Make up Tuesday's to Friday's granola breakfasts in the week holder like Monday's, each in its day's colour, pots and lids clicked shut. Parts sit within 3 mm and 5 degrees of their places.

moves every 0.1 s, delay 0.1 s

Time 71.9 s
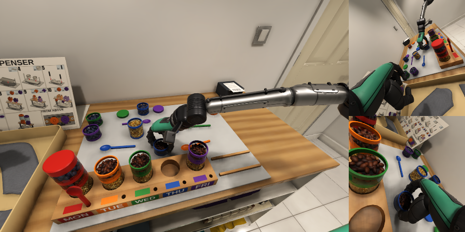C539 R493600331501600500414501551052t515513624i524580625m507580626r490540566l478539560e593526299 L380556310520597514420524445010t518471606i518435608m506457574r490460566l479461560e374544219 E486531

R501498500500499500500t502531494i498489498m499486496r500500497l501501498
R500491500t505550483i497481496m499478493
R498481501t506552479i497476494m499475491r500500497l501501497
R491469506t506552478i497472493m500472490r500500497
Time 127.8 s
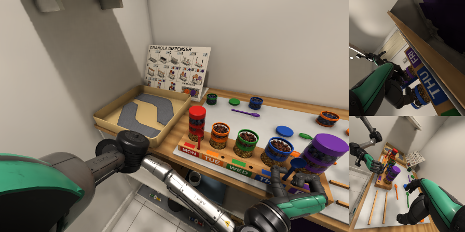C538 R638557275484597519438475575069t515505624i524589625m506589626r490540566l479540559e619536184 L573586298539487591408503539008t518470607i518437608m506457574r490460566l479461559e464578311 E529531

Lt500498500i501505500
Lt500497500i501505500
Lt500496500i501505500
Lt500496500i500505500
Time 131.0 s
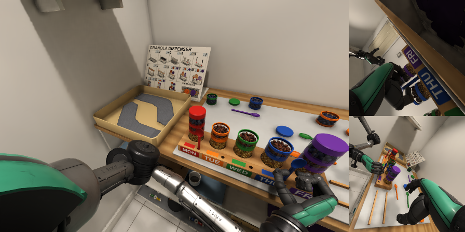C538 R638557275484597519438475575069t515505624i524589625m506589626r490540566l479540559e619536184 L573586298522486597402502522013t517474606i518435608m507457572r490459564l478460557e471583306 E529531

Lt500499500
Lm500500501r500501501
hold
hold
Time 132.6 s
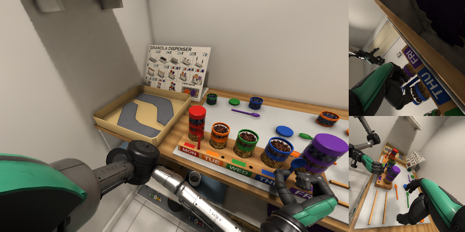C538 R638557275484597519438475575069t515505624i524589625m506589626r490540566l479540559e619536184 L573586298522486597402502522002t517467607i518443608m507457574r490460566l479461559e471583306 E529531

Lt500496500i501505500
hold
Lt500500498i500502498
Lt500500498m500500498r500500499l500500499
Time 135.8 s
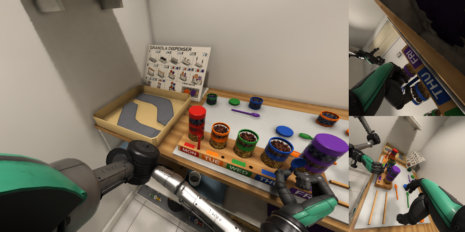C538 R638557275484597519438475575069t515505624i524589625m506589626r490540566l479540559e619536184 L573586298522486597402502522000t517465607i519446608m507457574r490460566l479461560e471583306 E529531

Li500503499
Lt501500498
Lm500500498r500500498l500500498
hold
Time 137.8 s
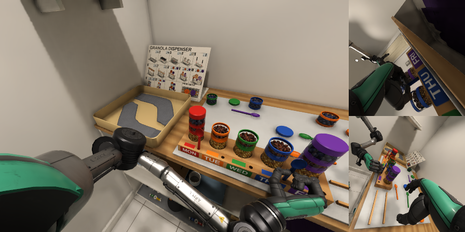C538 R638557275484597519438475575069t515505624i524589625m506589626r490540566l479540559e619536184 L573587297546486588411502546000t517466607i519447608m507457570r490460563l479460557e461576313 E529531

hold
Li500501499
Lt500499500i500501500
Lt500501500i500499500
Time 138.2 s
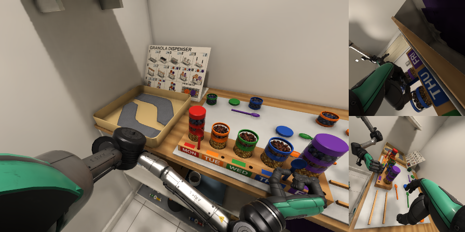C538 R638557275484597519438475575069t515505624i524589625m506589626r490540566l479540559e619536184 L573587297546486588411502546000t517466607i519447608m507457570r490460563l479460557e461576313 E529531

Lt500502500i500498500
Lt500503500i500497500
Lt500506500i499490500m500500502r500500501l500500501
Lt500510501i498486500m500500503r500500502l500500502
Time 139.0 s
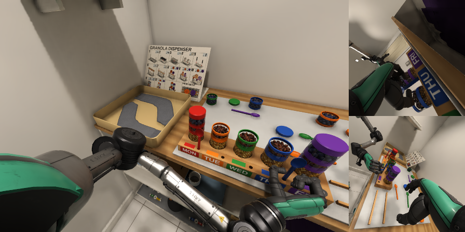C538 R638557275484597519438475575069t515505624i524589625m506589626r490540566l479540559e619536184 L573587297546486588411502546016t517475607i517432608m507457573r490460565l478460559e461576313 E529531

hold
hold
hold
hold
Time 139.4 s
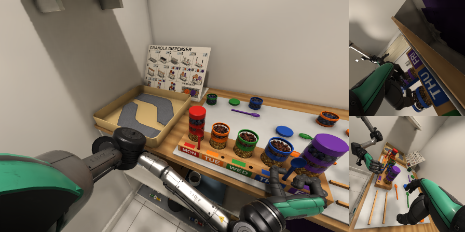C538 R638557275484597519438475575069t515505624i524589625m506589626r490540566l479540559e619536184 L573587297546486588411502546016t517475606i517432608m506457574r490460565l478461559e461576313 E529531

hold
hold
hold
hold
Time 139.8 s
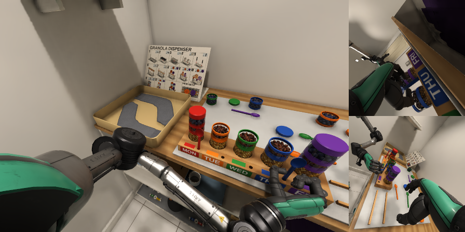C538 R638557275484597519438475575069t515505624i524589625m506589626r490540566l479540559e619536184 L573587297546486588411502546016t517475606i517432608m506457574r490460565l478461559e461576313 E529531

hold
hold
R496502507 L496498493
R491505516500501500500 L493493487
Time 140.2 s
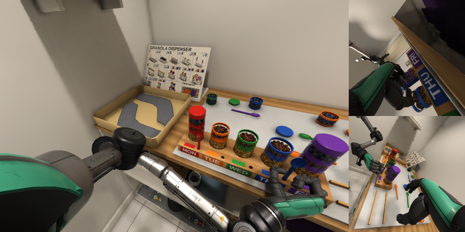C538 R638557275484597519438475575069t515505624i524589625m506589626r490540566l479540559e619536184 L573586297545486588411502546016t517475606i517432608m506457574r490460565l478461559e461576313 E529531

R484509528499503500500 L493476487498500501500
R479511536498506499500 L496457493494500502500e504485508
R475513543497510499500 L499445498489500504500e507476512
R473514546497514499500 L499442501486501506500e508473513
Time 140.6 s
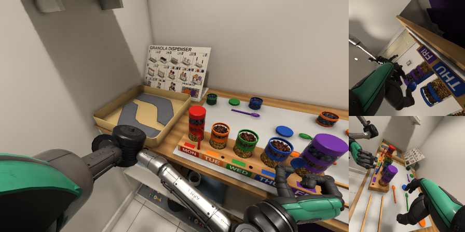C538 R632561287486597518443477579069t515505624i524589625m506589626r490540566l479540559e620537188 L571575293546492588411502546016t517475606i517432608m506457574r490460565l478461559e462575314 E529531

R472515547497515499500 L494446504483501508500e503473513
R472515547496515499500 L488452509482501508500e496473513
R472514547496515499500 L480460515482501508500
R472514547497516499500 L473468521481501508500
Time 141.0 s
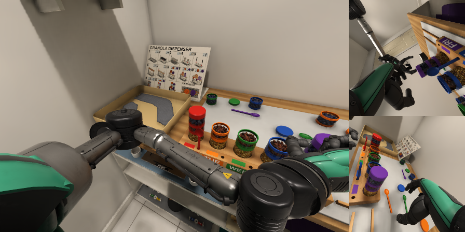C538 R620568309490599514462484591069t515505624i524589625m506589626r490540566l479540559e620538201 L566553296547520586412503547016t517475606i517432608m506457574r490460566l478461559e461561321 E529531

R472514547497516498500 L468476525481501508500
R473514547496516498500e494494539 L466483527481500507500
R473514547496515499500e490492544 L464489528481499507500
R473515547497515499500 L464493528481498508500
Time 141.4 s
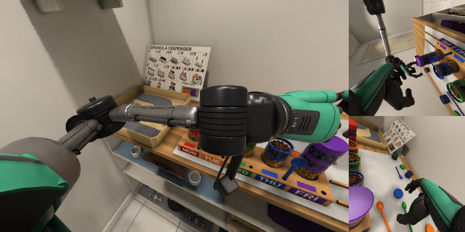C538 R610573325494599510480489597069t515505624i524589625m506589626r490540566l479540559e619536212 L554546305544543578412506547016t517475606i517432608m506457574r490460566l478461559e449555323 E529531

R473514547497516498500 L463496529481498508500
R473517547496516498500 L463500529481498508500
R474516548496516498500 L464500529481498507500
R474517547496515498500e466497551 L464500529481497508500
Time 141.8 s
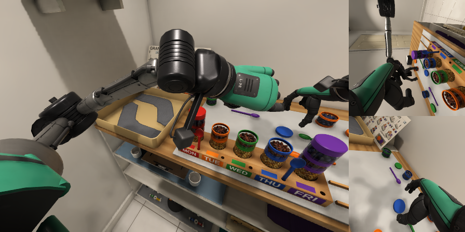C538 R599581347498600505504495600069t515505624i524589625m506589626r490540566l479540559e609535237 L537547318535569563410508542016t517475606i517432608m506457574r490460566l478461559e426550320 E529531

R475517545497514498500e461499549 L464501530481497508500
R476517543498513499500e456503547 L464501529481497508500
R479517537498510499500 L464501529481497508500
R484517529499506499500 L464501529482497508500
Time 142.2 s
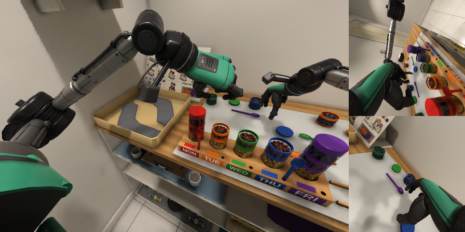C538 R589588364499600500521500598069t515505624i524589625m506589626r490540566l479540559e592536256 L522548329524587543407508536016t517475606i517432608m506457574r490460566l478461559e416547316 E529531

R490515519500503499500 L465501529482497508500
R495512511 L465501529482497509500
R499506504 L465502529482496509500
R500502501 L465502530483495509500
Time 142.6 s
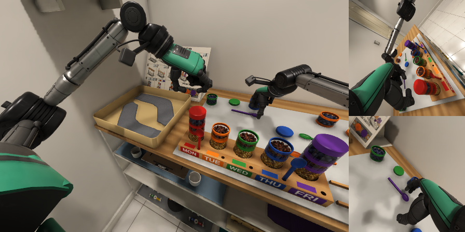C538 R586593370500600500523500597069t515505624i524589625m506589626r490540566l479540559e584539261 L509548340514596523405506531016t517475606i517432608m506457574r490460566l478461559e414546314 E529531

L465502530483495509500
L465502529484494508500
L463503529489493501500e491496495
L461504528495492493500
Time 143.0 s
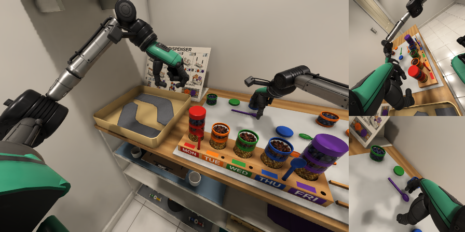C538 R586593370500600500523500597069t515505624i524589625m506589626r490540566l479540559e584539262 L494550351502600500403502523016t517475606i517432608m506457574r490460566l478461559e415545315 E529531

L456505530498493487500
L455507530498496485500
L460509528498498489500
L468511523499499494500
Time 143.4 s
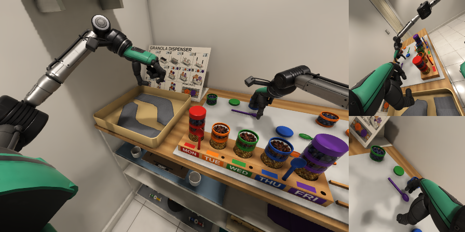C538 R586593370500600500523500597069t515505624i524589625m506589626r490540566l479540559e584539262 L478552364520598497403521515016t517475606i517432608m506457574r490460566l478461559e406545309 E529531

L479511516500499497500
L488510509
L495506503
hold
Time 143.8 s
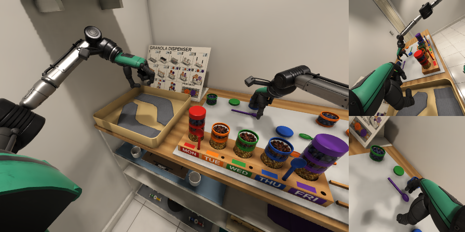C538 R586593370500600500523500597069t515505624i524589625m506589626r490540566l479540559e584539262 L470556369525597496404525514016t517475606i517432608m506457574r490460566l478461559e404546308 E529531

hold
L500500500
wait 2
B502501500
B507505500
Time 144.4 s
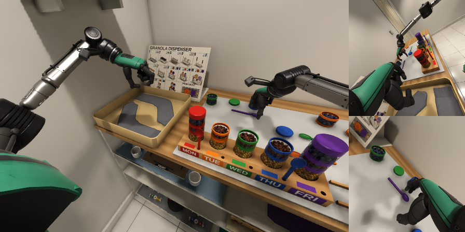C538 R586593370500600500523500597069t515505624i524589625m506589626r490540566l479540559e584539262 L470556370524597496404525514016t517475606i517432608m506457574r490460566l478461559e404546308 E529531

B515512501
B523519501
B529524502
B533527502
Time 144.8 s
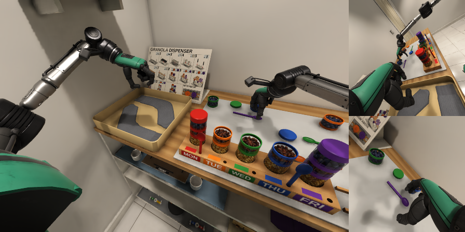C538 R586593370500600500523500597069t515505624i524589625m506589626r490540566l479540559e583540265 L470556370524597497404524514016t517475606i517432608m506457574r490460566l478461559e403546311 E529531

B535529502
B535529502
B533528502
B530525502
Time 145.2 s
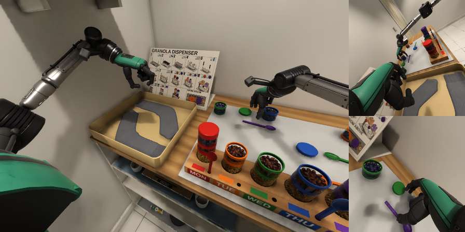C538 R586593370500600500523500597069t515505624i524589625m506589626r490540566l479540559e584539261 L470556370524597496404525514016t517475606i517432608m506457574r490460566l478461559e404546308 E529531

B525521501
B518515501
B510508501
hold
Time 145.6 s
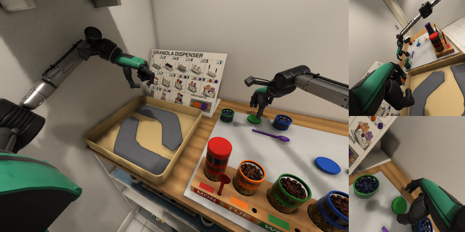C538 R586593370500600500523500597069t515505624i524589625m506589626r490540566l479540559e584539261 L470557369524597496404525514016t517475606i517432608m506457574r490460566l478461559e404546307 E529531

hold
hold
hold
hold
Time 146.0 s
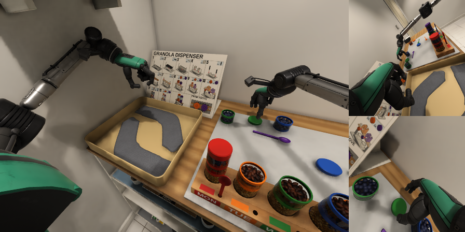C538 R586593370500600500523500597069t515505624i524589625m506589626r490540566l479540559e584539262 L470556370524597497404525514016t517475606i517432608m506457574r490460566l478461559e404546308 E529531

hold
hold
hold
R502505497
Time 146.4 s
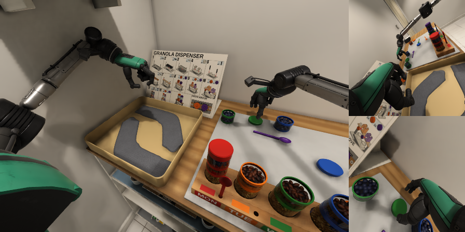C538 R586593370500600500523500597069t515505624i524589625m506589626r490540566l479540559e584539262 L470556370524597496404525514016t517475606i517432608m506457574r490460566l478461559e404546308 E529531

R504513495
R505520494
R505522494
R503519496
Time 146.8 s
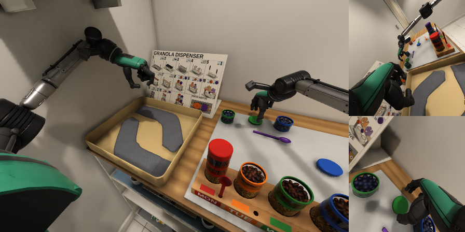C538 R588599368500600500523500597069t515505624i524589625m506589626r490540566l479540559e586543260 L470556370524597496404525514016t517475606i517432608m506457574r490460566l478461559e404546308 E529531

R501513498
hold
hold
R500499500
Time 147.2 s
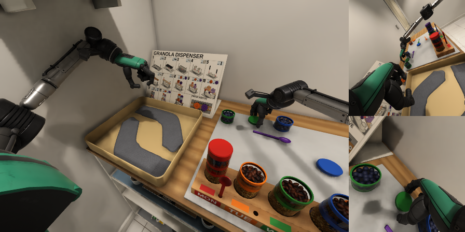C538 R588604367500600500523500597069t515505624i524589625m506589626r490540566l479540559e587544260 L470556370524597496404525514016t517475606i517432608m506457574r490460566l478461559e404546308 E529531

hold
R500500500t500503500i500497500m500497500
R500500500500501500500t500509500i500491500m500492500
Rt500513500i500488500m500488500
R500499500500501500500t500512500i500488500m500488500
R500499500500502500500t500499500i500499500m500488500
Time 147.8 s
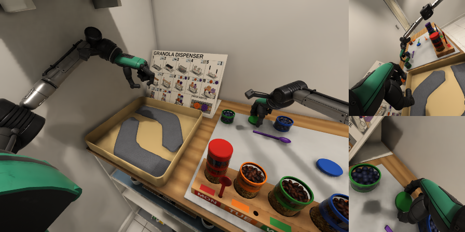C538 R588604367500600500524500597053t515512624i524580625m506580626r490540566l479540559e586544260 L470556370524597496404525514016t517475606i517432608m506457574r490460566l478461559e404546308 E529531

Rt501519498i499492499m500493498r500500499l500500499
R499499499500502500500t503540489i498483496m499485494r500500497l500500497
R499493499t505556479i498475494m499479491
R497485500500500500500t505552480m499476491r500500497
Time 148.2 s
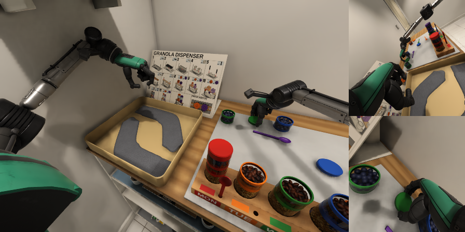C538 R588603367500600500527500596050t515513624i524579625m506578626r490540565l479540558e586544260 L470556370524597496404525514016t517475606i517432608m506457574r490460566l478461559e404546308 E529531

R487476502500499500500t506552479i497471492m500473490r500500497l501501498
R475472504l501501498
R465470506r500500497l501501498e488483508
R460472507r500501497l500500498e483483510
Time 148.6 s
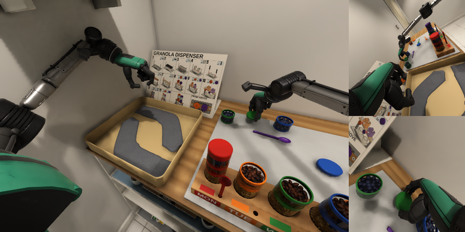C538 R581594369500600500526500596049t515514624i525579625m507578625r490540561l479540555e584538261 L470556370524597496404525514016t517475606i517432608m506457574r490460566l478461559e404546308 E529531

R459474507e480484511
R460478507r500501497l500500498
R465483506500499500500
R471490504
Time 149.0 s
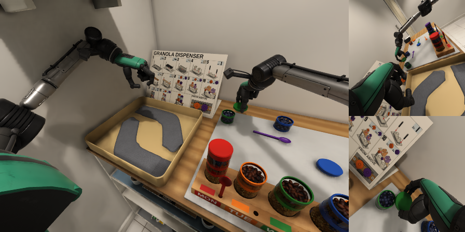C538 R565584372500600500526500596049t515514625i525579625m507578625r490541558l479541552e576533265 L470556370524597496404525514016t517475606i517432608m506457574r490460566l478461559e404546308 E529531

R481498503t507553478r500501499l500501499
R489504502
R496505501500499500500
Rr499502499
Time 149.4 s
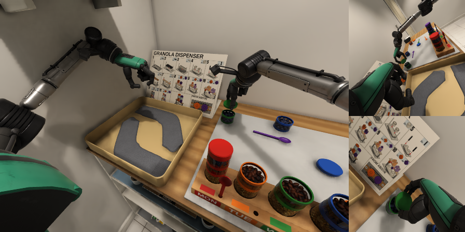C538 R558583373500600500525500597049t515514625i525579625m507578625r490542556l478542551e573534267 L470556370524597496404525514016t517475606i517432608m506457574r490460566l478461559e404546308 E529531

hold
R500499499
hold
hold
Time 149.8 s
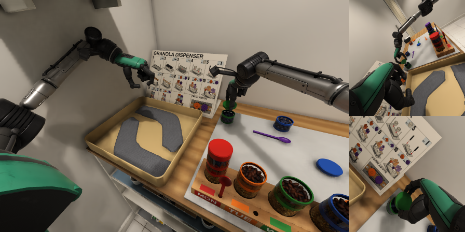C538 R558584373500600500525500597049t515514625i525579625m507578625r490543556l478542551e573534267 L470556370524597496404525514016t517475606i517432608m506457574r490460566l478461559e404546308 E529531

R501509499
R502517498
R501521498
R501518500e500513500
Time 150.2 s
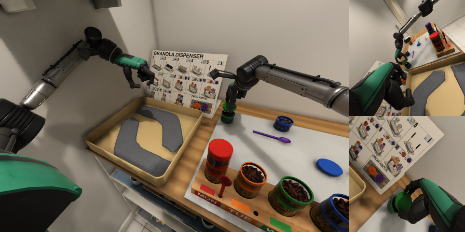C538 R558587373500600500525500597049t515514625i525579625m507578625r490543556l478542551e573536267 L470556370524597496404525514016t517475606i517432608m506457574r490460566l478461559e404546308 E529531

R499515500e499514500
R499513499e500512500
R500514499
R500518499
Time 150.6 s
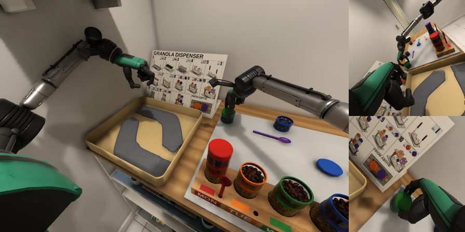C538 R558594373500600500525500597049t515514625i525579625m507578625r490543556l478542551e574541267 L470556370524597496404525514016t517475606i517432608m506457574r490460566l478461559e404546308 E529531

R500523500
R500527500
R500526500
R500524499
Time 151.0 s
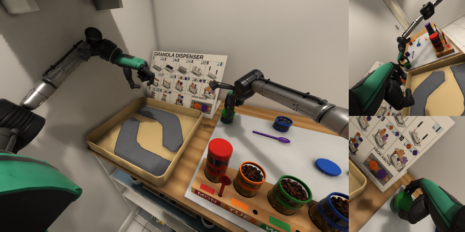C538 R559595374500600502525498597049t515514624i525578625m507578624r490543556l478542551e573542268 L470556370524597497404525514016t517475606i517432608m506457574r490460566l478461559e405546309 E529531

R500518499
R500510499
R500502499
R500494499
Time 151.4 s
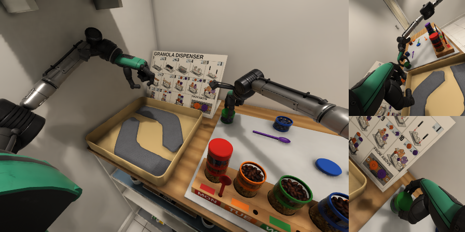C538 R558595373500600501525499597049t515514624i525578625m507578624r490543556l478542551e574542267 L470556370524597496404525514016t517475606i517432608m506457574r490460566l478461559e404546308 E529531

R500489499
R500486499
R500490499
hold
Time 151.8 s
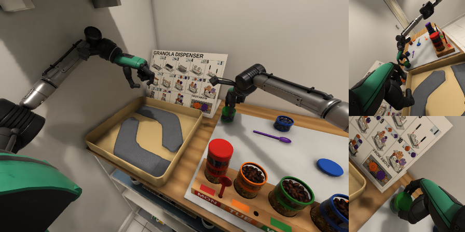C538 R558591373500600500525500597049t515514624i525578625m507578624r490543556l478542551e574540266 L470556369524597496404525514016t517475606i517432608m506457574r490460566l478461559e404546308 E529531

R500499500
hold
R500498499 L501500499
R499491495t505553478i496473493 L507497495
